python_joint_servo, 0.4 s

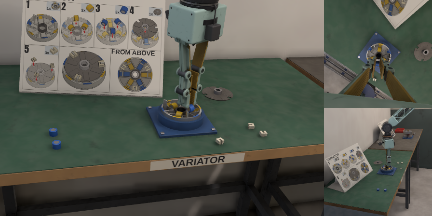R joints -19 42 88 0 50 -12, 843 276 82, 0 0 -100, 50 -86 0, 14. Torso joints 22. Camera -11 604 529, 84 -26 -47, -25 -96 7
arm.servo_j([-0.326, 0.729, 1.532, 0.003, 0.879, -0.204])
arm.gripper.move(0.014)
torso.move(0.022)

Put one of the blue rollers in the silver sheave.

arm.servo_j([-0.326, 0.737, 1.535, 0.003, 0.869, -0.205])
arm.gripper.move(0.008)
